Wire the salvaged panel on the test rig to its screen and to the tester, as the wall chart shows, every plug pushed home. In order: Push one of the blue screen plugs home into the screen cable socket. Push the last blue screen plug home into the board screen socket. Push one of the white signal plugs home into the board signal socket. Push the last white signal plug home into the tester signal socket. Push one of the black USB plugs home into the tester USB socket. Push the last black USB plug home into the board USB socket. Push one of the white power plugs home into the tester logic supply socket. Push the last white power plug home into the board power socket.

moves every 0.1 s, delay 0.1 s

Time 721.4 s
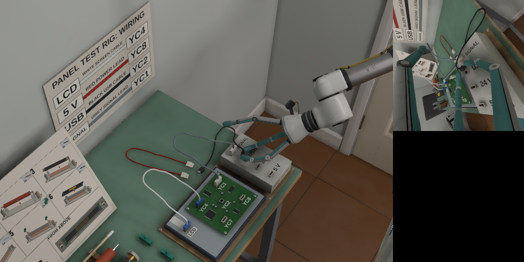C551 R531840503417556499552576461081t500404700i519511700m481511700e667757524

hold
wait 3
R499500497
hold
hold
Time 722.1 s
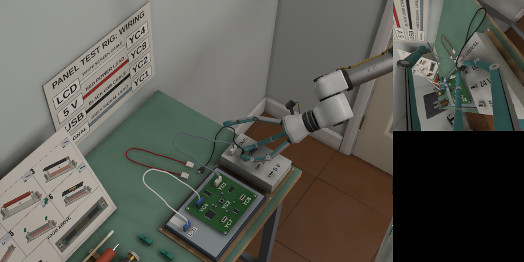C551 R530840503417556499552576461081t500404700i519511700m481511700e666757525

hold
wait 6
Ri490494500m509495500
hold
hold
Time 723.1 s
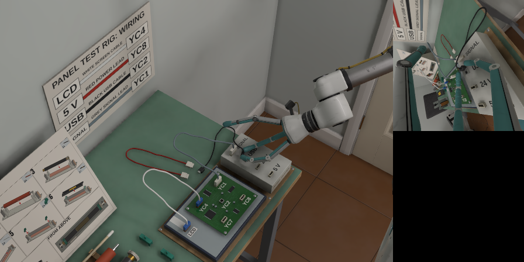C551 R530840503417556499552576461074t500404700i514509700m485508700e666757525

Rm504498499
Ri495498498m506498498
Ri493497497m509497497
Ri491497496m511497496
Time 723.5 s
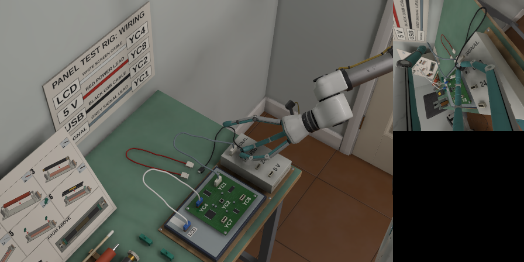C551 R530840503417556499552576461069t500404700i512505700m488506700e666757525

Ri489498496m512497495
Ri488500497m513497495
Ri488502498m512498496
hold
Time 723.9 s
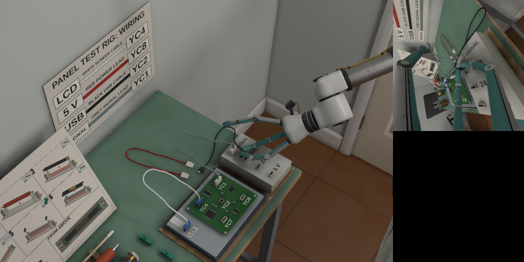C551 R530840503417556499552576461065t500404700i510504699m491505699e666757525

hold
R500495496497505498500i500501500m500499500
R501491495494510496500i500502500
R501489493492515495500
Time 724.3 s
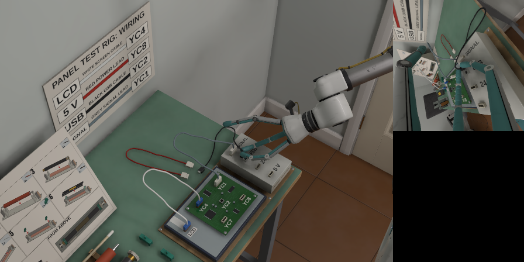C551 R530840503417556500551575459066t500404700i510505700m490506700e666757525

R502490492491517494500i499502500m502500500
R502493493490518494500i498501499
R502495495490518493500i497500499m504500499
R502497495490518493500
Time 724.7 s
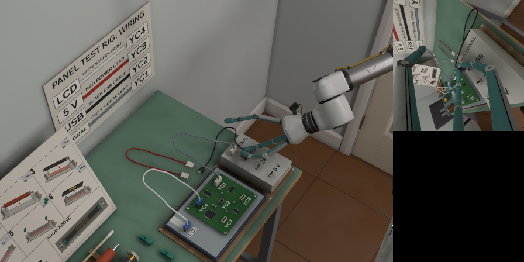C551 R531837502422562508547567443068t500404700i510507700m490506700e663756526

R501498494490517493500
R501499495490517494500
R502499495491517494500
R502499496493513495500
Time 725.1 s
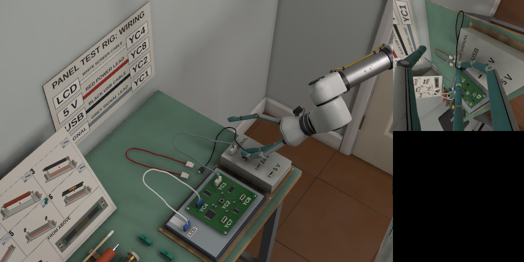C551 R532837501428568514539557427067t500404700i510507700m490506700e657755528

hold
hold
hold
hold
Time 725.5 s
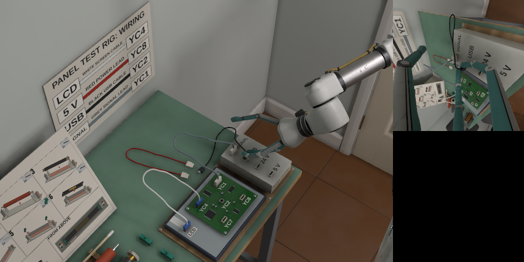C551 R533838501432571517534552421067t500404700i510507700m490506700e655755529

hold
hold
hold
R500498499
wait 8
R500499500500498500500
R500499501500497499500
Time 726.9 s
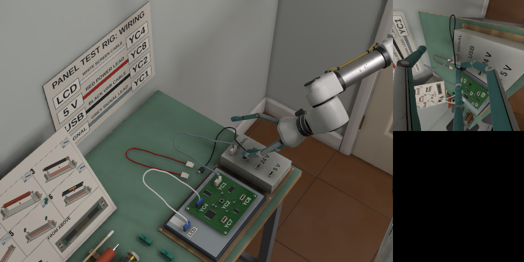C551 R532837501432571517534552422067t500404700i510507700m490506700e655755529

R500499502500495499500
R500499502500494499500
hold
R500500500
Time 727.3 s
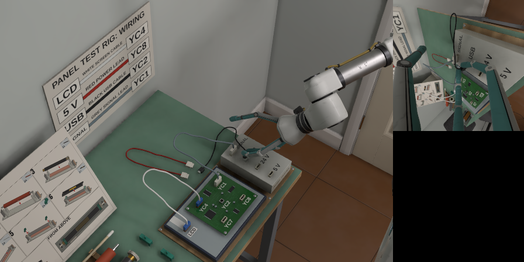C551 R532838502432572513539551424067t500404700i510507700m490506700e657755528

hold
R500501498
hold
hold
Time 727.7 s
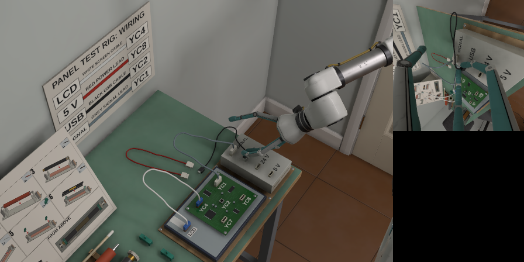C551 R532838502432572513540551424067t500404700i510507700m490506700e657755528

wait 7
R501500498
hold
hold
hold
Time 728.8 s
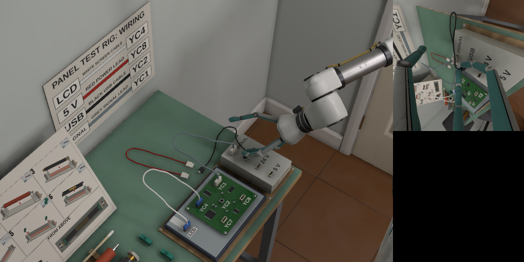C551 R532838502432572513540551424067t500404700i510507700m490506700e658755528

hold
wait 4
R500499499
hold
R500498500
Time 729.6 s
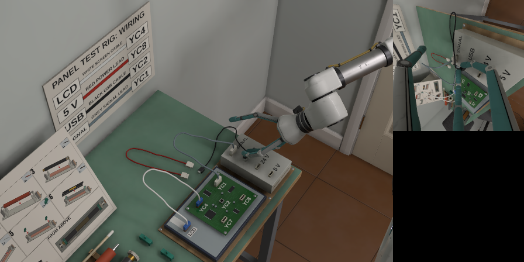C551 R532838502432572513540551424067t500404700i510507700m490506700e658755528

R500498500
R499498501
hold
R499499501i499499500m501500500
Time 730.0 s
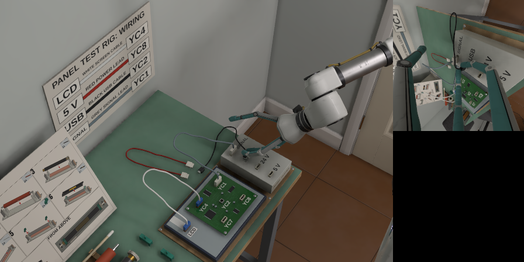C551 R532838503432572513540551424067t500404700i510507700m490505700e658755528

R499500500i498497500m501500499
R499500500
Ri496496499m502500498
Rm504500499
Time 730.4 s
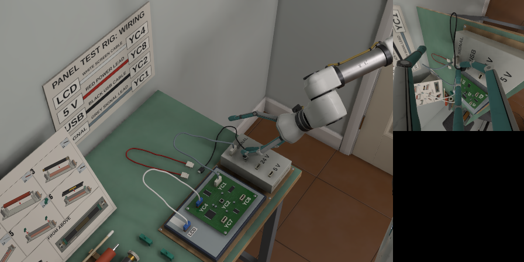C551 R532838503432572513540551424067t500404700i510504700m489505699e658755528

Ri496499499m505500499
hold
hold
hold
hold
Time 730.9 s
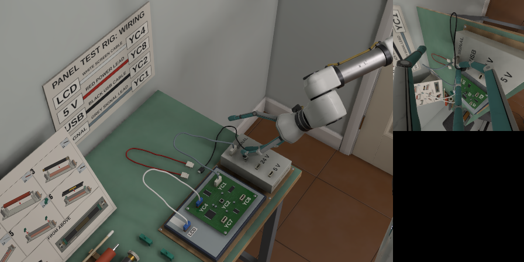C551 R532838503432572513540551424066t500404700i509503700m490506699e658755528

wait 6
Re505504497
hold
Re507507497
hold
hold
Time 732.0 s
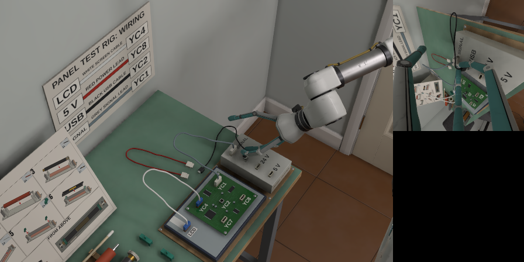C551 R532838503432572513540551424065t500404700i509503699m490506699e658757528

hold
hold
hold
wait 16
Re521546487
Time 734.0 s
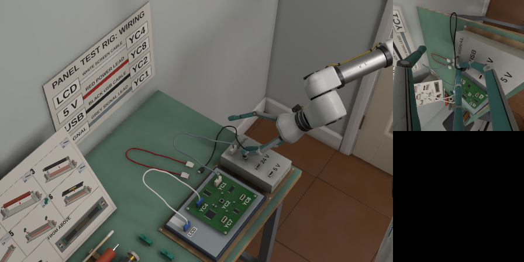C551 R532838503432572513540551424065t500404700i508503699m490506699e658757528

Re527568480
Re530578476
Ri501505500m500499500e534586471
R506501507500503500500i502508500e540595465
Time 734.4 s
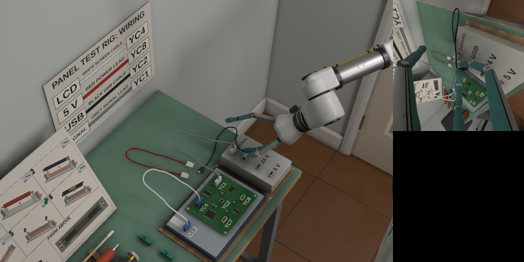C551 R529838500432572510543551426063t500404700i507504699m493506699e656762528

Ri503503501e545602458
R516502519i501500500e547595456
Ri500498500
Ri499498500
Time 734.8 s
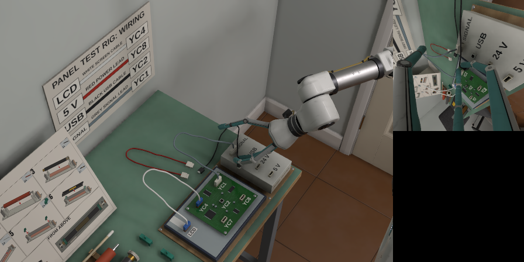C551 R525837495430571507546552427067t500404700i510507700m491505699e656777525

hold
hold
hold
hold
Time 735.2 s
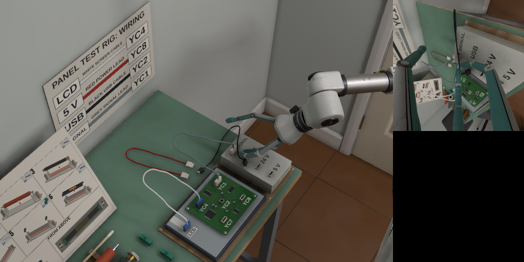C551 R532838503432572512540551424066t500404700i509505700m491505699e667789517

hold
hold
hold
hold
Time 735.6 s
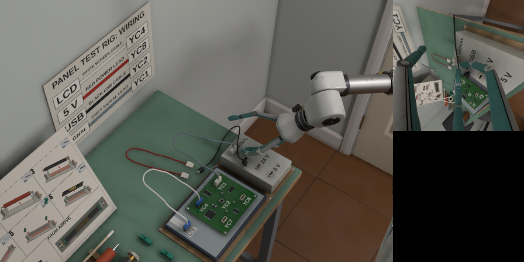C551 R532838503432572513540551424066t500404700i509505700m491505699e667789517

hold
hold
hold
hold
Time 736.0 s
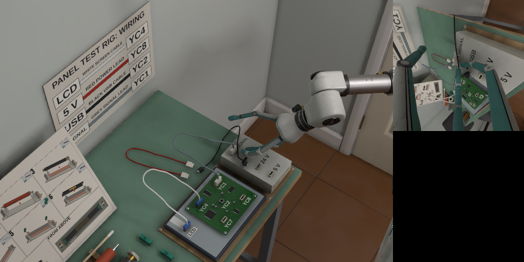C551 R532838503432572513540551424066t500404700i509505700m491505699e667789517

hold
hold
hold
hold
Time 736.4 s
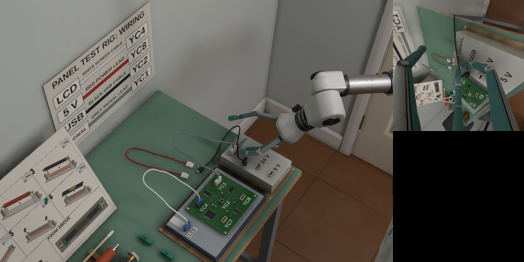C551 R532838503432572513540551424066t500404700i509505700m491505699e667789517

hold
hold
R499499499 B499500500
R497499500 B497500500
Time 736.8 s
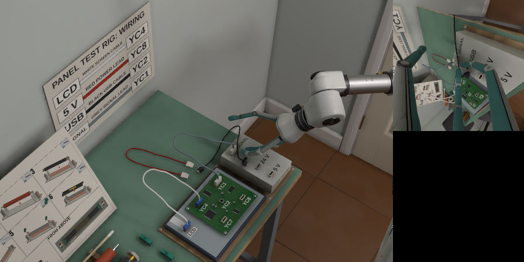C551 R532838503432572513540551424066t500404700i509505700m491505699e667789517

R495499501 B495500500
R493498502 B494500500
R491499503 B492500500
R489499504 B490500500
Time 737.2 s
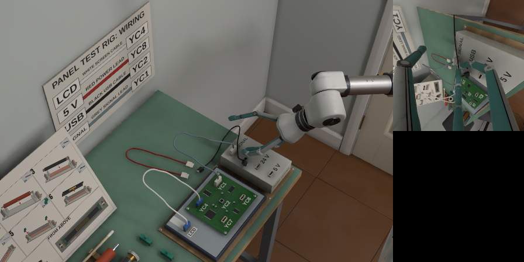C551 R532838503432572513540551424066t500404700i509505700m491505699e667791515

R488499505 B488500500
R487498505 B487500500
R485499506 B486500500
R483499507 B485500500
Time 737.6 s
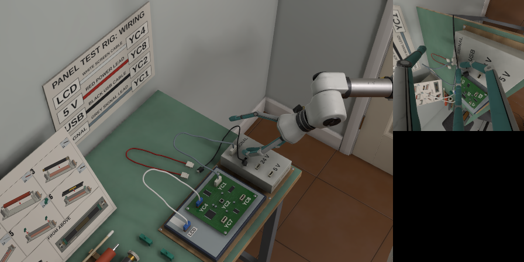C551 R533838503432572513540551424066t500404700i509505700m491505699e668795513

R482499507 B484500500
R481499508 B484500500
R481498508 B483500500
R480498509 B483500500
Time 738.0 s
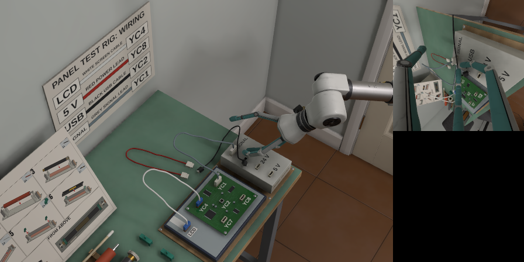C551 R533838503432572513540551424066t500404700i509505700m491505699e669799510

R480498509 B483500500
R480498509 B483500500
R480499509 B483500500
R482499508 B483500500
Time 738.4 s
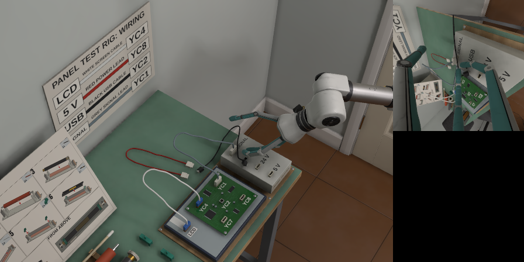C551 R533838503432572513540551424066t500404700i509505700m491505699e668803506

R482498508 B484500500
R483499508 B485500500
R484499507 B487500500
R485499506 B488500500
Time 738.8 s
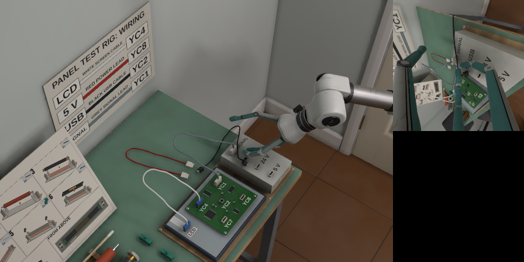C551 R533838503432572513540551424066t500404700i509505700m491505699e668805503

R487498505 B490500500
R489498504 B491500500
R491498504 B492500500
R493499503 B494500500
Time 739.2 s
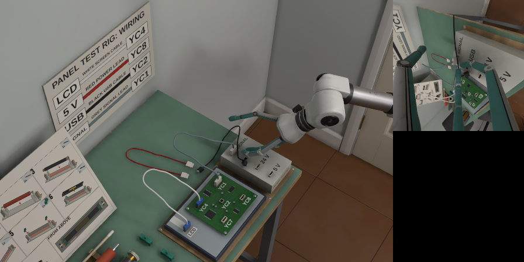C551 R532838503432572513540551424066t500404700i509505700m491505699e668807501

R495499501 B496500500
hold
hold
R500498499
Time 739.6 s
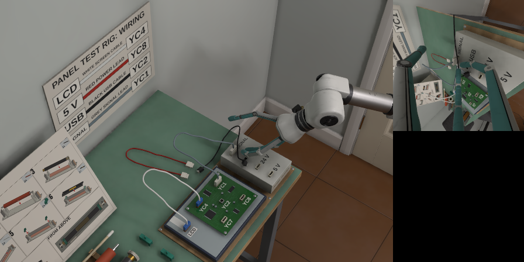C551 R532838503432572513540551424066t500404700i509505700m491505699e668807500

hold
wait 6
Rt500490496i508505500m492505500
Rt500473487
Rt500470485
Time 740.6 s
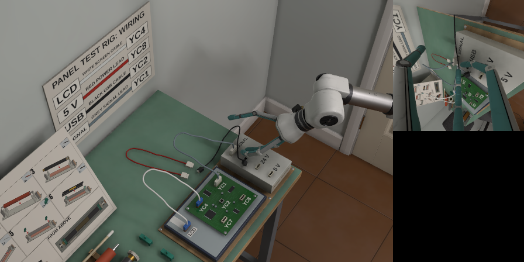C551 R532838503432572513540551424082t500392695i515509700m485509699e668807500

Rt500477487
hold
hold
hold
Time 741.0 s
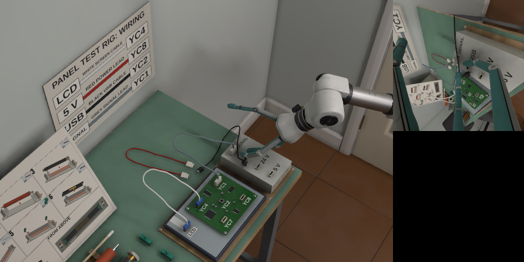C551 R532838503432572513540551424102t500369682i517510700m483510699e668807500

Rt500499500
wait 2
R500496496501498498500
R499494494503495495500
R499491491504491491500
R498491489506488487500
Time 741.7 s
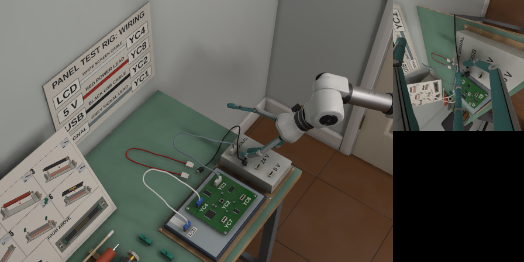C551 R532838503434574512543551426102t500368682i517510700m483510699e665806501

R498491488507487485500
R498493487507486484500
R498494486507485483500
R498495487507485484500
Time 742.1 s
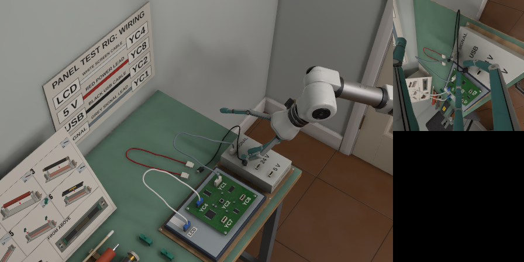C551 R532836499444583509561548436102t500368682i517510700m483510699e655803504

R497497488507487486500
R497499490505490488500
R496503494
R496505497502497496500
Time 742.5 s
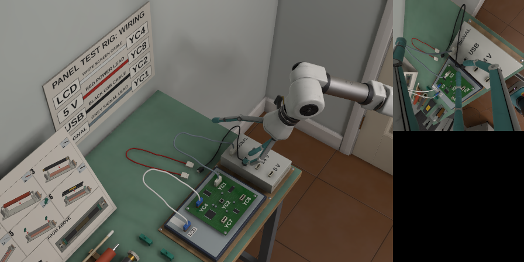C551 R531836496456590507575541448102t500368682i517510700m483510699e645801505

R496508499
R496508500
R496507500
R497505500
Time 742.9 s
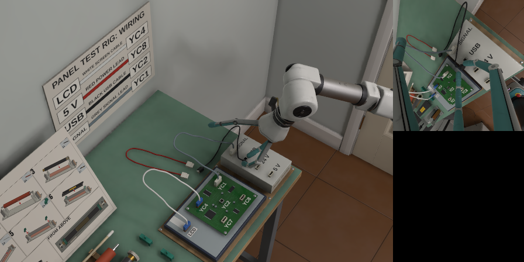C551 R530839496458591508577540450102t500368682i517510700m483510699e644801504

R498503499
hold
hold
hold
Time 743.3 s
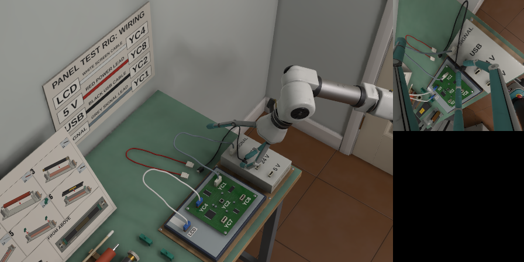C551 R529840496458591508577540450102t500368682i517510700m483510699e643802504

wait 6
Ri492495500m508495500
hold
hold
hold
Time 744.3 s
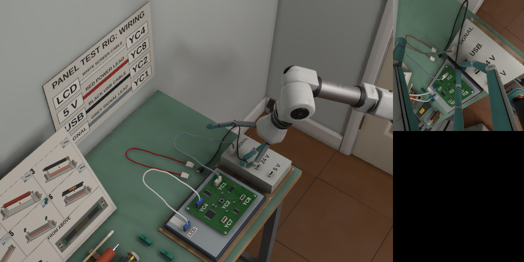C551 R529840496458591508577540450091t500368682i511506700m489506700e643802504

Ri498499499
Ri497499499
Ri496499498
Ri495499498
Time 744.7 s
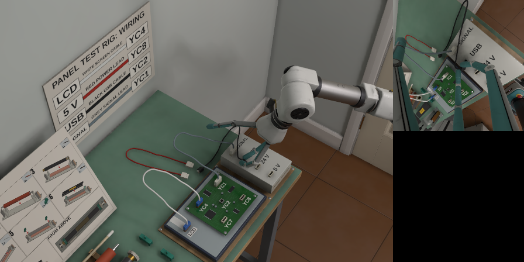C551 R529840496458591508577540450091t500368682i510505700m489505700e643802504

hold
Ri496500499
Rm504500500
Ri498501501m506501499
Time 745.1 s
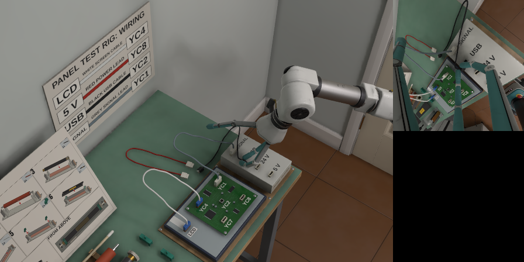C551 R529840496458591508577540450090t500368682i508505699m489505700e643802504

Ri499501501m508500498
Ri500501501m509501497
Ri499500500m509500497
hold
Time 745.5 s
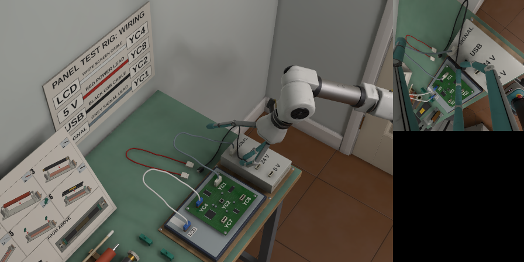C551 R529840496458591508577540450091t500368682i511506701m491506699e643802504

Ri495499498
Ri493499497m506500498
Ri491498495m505500498
hold
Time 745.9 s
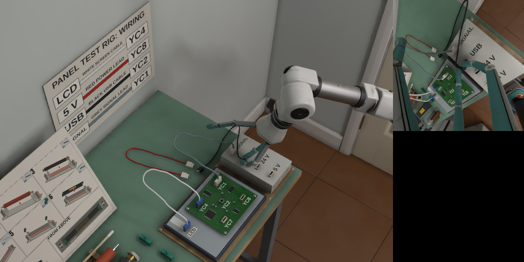C551 R529840496458591508577540450090t500368682i511505699m491506699e643802504

R500497499
R500495499
R500493499
R501492498
